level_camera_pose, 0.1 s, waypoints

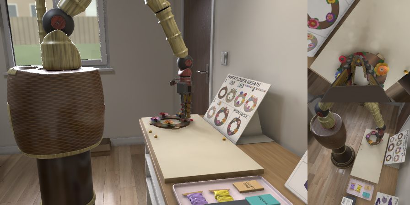R 160 371 1306, 1 100 0, -60 1 -80, 20. Base. Camera 445, 0 22 97, 100 2 0
R540593577501600500440501420020 B500500500

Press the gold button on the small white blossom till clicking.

R540593577500600500440500420020
